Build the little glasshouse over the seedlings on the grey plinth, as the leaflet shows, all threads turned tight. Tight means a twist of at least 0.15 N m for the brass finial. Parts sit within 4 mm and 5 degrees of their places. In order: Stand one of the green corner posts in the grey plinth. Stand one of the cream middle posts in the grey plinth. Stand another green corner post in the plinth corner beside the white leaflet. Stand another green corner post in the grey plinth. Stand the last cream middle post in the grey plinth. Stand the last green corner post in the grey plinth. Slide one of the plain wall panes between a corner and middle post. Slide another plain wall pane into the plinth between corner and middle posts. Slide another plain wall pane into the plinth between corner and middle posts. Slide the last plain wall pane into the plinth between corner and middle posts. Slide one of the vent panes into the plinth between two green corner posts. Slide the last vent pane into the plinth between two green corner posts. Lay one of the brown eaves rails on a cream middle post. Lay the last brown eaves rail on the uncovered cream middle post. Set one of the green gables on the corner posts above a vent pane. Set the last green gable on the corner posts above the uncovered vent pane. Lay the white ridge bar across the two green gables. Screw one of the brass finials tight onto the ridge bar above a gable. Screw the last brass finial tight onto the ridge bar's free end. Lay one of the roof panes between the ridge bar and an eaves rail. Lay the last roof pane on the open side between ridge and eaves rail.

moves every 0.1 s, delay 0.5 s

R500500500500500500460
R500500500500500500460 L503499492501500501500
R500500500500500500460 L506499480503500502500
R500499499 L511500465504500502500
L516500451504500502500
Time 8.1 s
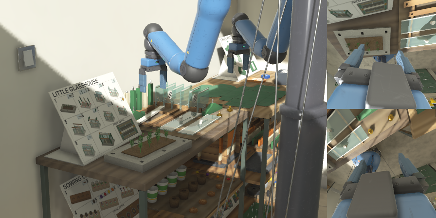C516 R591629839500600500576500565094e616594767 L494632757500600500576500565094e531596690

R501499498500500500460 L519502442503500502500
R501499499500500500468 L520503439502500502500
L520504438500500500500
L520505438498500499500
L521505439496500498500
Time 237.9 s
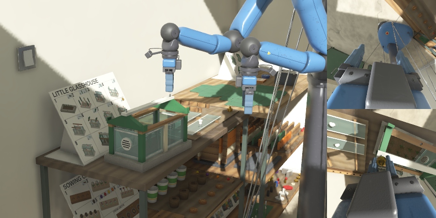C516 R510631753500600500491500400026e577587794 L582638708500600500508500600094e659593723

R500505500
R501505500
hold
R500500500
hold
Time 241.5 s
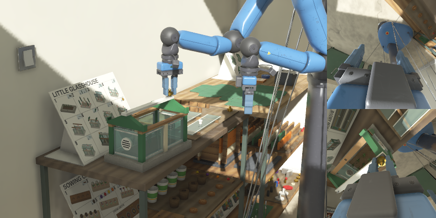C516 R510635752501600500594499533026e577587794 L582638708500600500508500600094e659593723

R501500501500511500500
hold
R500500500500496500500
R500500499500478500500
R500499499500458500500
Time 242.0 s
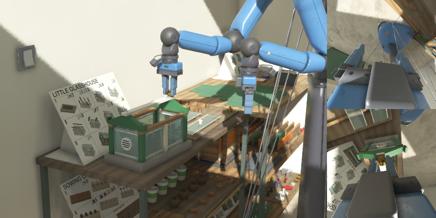C516 R510636752501600500574500433026e578587794 L582638708500600500508500600094e659593723

R500499500499449499500
R500499500499448499500
R500500500500448500500
R500500500500448500500
R500500500499449500500
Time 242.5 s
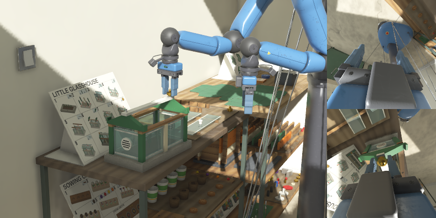C516 R510636753501600501580500441036e578588794 L582638708500600500508500600094e659593723

R500499500499449500500
R500500501500448500500
R500500500500448500500
R500500500500448499500
R500499500500448499500
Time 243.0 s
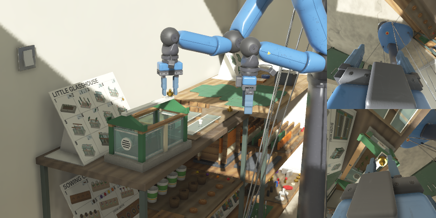C516 R510636752501600501594499534036e577587794 L582638708500600500508500600094e659593723

R500499500499448500500
R501500500499448500500
R501500500500448500500
R500499500500448500500
R500499500500448500500
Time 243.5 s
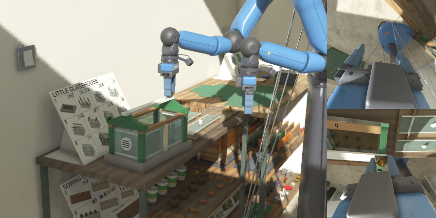C516 R510636753501600500523499597036e577587794 L582638708500600500508500600094e659593723

R500500500500449500500
R500500500500449500500
R500500500500448499500
R500500500499448499500
R500499500499448500500
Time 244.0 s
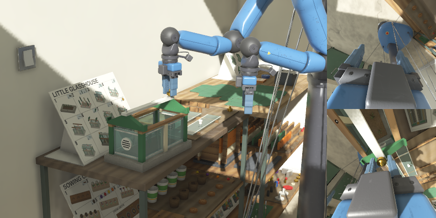C516 R510635753501600500430500572036e578587794 L582638708500600500508500600094e659593723

R500499500500448500500
R501500500500448500500
R501500500499448500500
R500500500499448500500
R500499500500448500500
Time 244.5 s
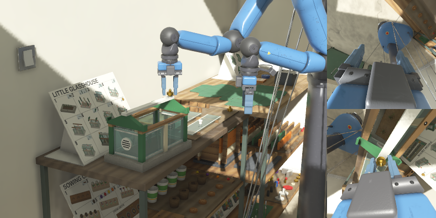C516 R510635752501600500402501481036e577587794 L582638708500600500508500600094e659593723

R500499500500452500500
R500500500500470500500
R500500500500490500500
hold
R500500500500500500465
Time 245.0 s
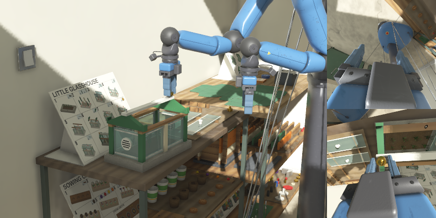C516 R510635752501600500462500407036e578587794 L582638708500600500508500600094e659593723

hold
hold
hold
hold
hold
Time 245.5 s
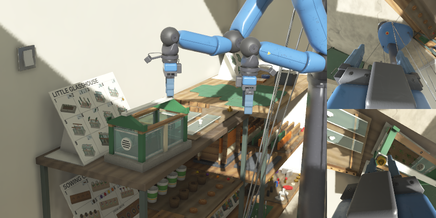C516 R510635752501600501508501400036e577587794 L582638708500600500508500600094e659593723

R500499500500522500500
R500499500500544500500
R500499500500551500500
R500500500500552500500
R500500500501552501500
R500500500501552500500
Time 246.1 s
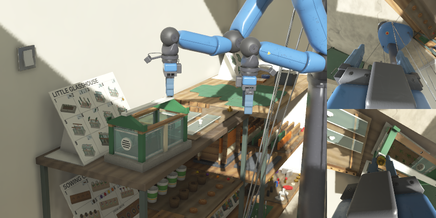C516 R510635752501600501508501400026e577587794 L582638708500600500508500600094e659593723

R500500500500552500500
R500500500500552501500
R500500500501552501500
R500500500501552500500
R500500500500552500500
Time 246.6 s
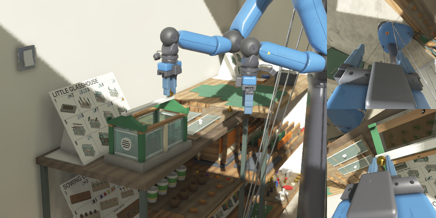C516 R510635753501600500425501434026e577587794 L582638708500600500508500600094e659593723

R500500500500552501500
R500500500501552500500
R500500500501552500500
R500500500500552501500
R500500500500552501500
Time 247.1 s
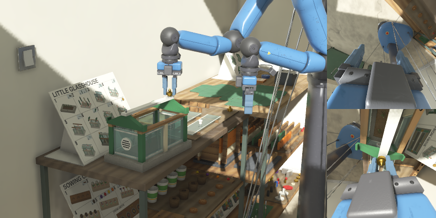C516 R511635753501600500404501527026e577587794 L582638708500600500508500600094e659593723

R500500500500552500500
R500500500500552500500
R500500500500552500500
R500500500500552500500
R500500500501552500500
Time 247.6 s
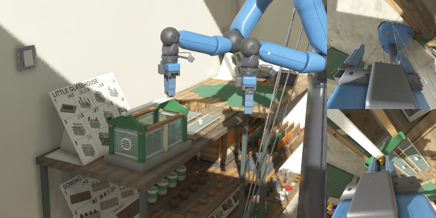C516 R511636753501600500479500598026e578588794 L582638708500600500508500600094e659593723

R500500501501552500500
R500500501500552500500
R500500500500552500500
R500500500500552500500
R500500500500552500500
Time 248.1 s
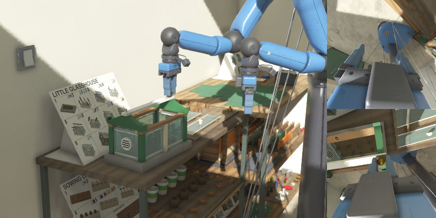C516 R510636752500600500571500571026e578587794 L582638708500600500508500600094e659593723

R500500501500552500500
R500500500500548500510
R501500500500530500500
hold
hold
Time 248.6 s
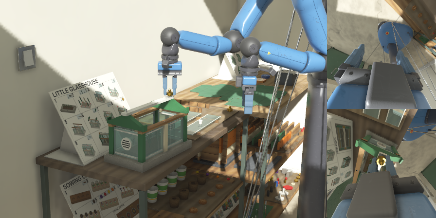C516 R510636752501600500599500489026e578587794 L582638708500600500508500600094e659593723

R500500500500500499500
hold
R500500500500496500500
R500500500500477500500
R500499500500456500500
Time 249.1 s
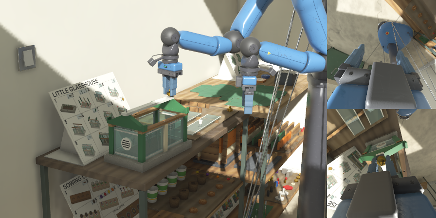C516 R510636753500600500571500430026e578588794 L582638708500600500508500600094e659593723

R500499500500447500500
R500500500499446500500
R500500500499446499500
R500500500500446500500
R500500500500445500500
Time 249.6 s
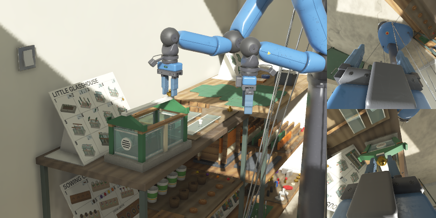C516 R510636753501600500581499441036e578587794 L582638708500600500508500600094e659593723

R501500500500445500500
R500499500499446499500
R500500500499446499500
R500500500500445500500
R500500500500445500500
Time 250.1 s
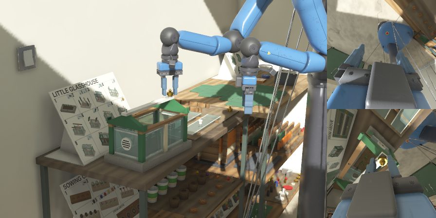C516 R510636753501600501588499548036e578587794 L582638708500600500508500600094e659593723

R500499500499446500500
R500499500499446500500
R501500500500445500500
R500500500500445500500
R500500500500446500500
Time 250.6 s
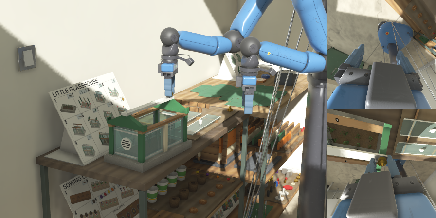C516 R510636753501600500512499599036e577587794 L582638708500600500508500600094e659593723

R500500500500446500500
R500500500500445500500
R500499500500445499500
R500499500500446499500
R500500500499446500500
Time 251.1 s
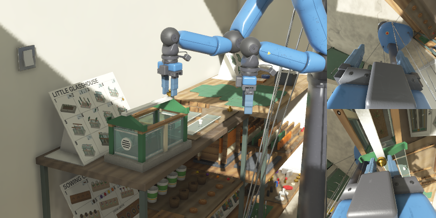C516 R510636752501600500420500561036e578588794 L582638708500600500508500600094e659593723

R501500501499445500500
R501500501500445500500
R500500500500445500500
R500500499499449500500
R500499500499469500500
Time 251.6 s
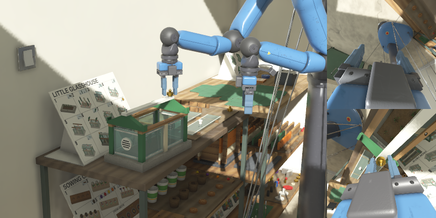C516 R510636752501600501407501462036e577587794 L582638708500600500508500600094e659593723

R500500501500490500500
R500500500
R500499500500500500465
R500499500
hold
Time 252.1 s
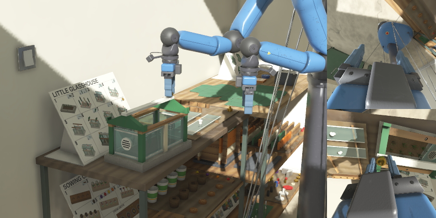C516 R510636752501600500485500401036e578587794 L582638708500600500508500600094e659593723

hold
hold
hold
R500500500500523500500
R500500500500547500500
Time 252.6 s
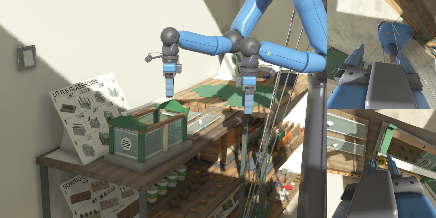C516 R510636753501600500494500400028e578587794 L582638708500600500508500600094e659593723

R500500500501554500500
R500500500501554500500
R500500500501555500500
R500500500500555501500
R500500500500554501500
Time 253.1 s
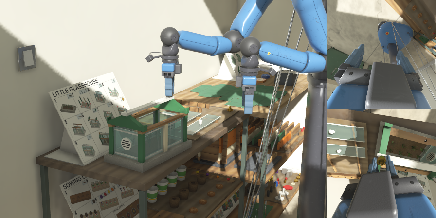C516 R510636753501600500470500405026e578587794 L582638708500600500508500600094e659593723

R500500500501554500500
R500500500501555500500
R500501499500555500500
R500501500500555500500
R500501500500554500500
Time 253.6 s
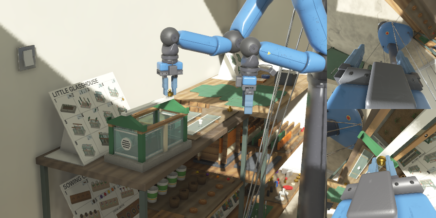C516 R510636753501600500402501478026e578587794 L582638708500600500508500600094e659593723

R500501500500554500500
R500501500500555500500
R500501500500555500500
R500501500500555500500
R500501500500554500500
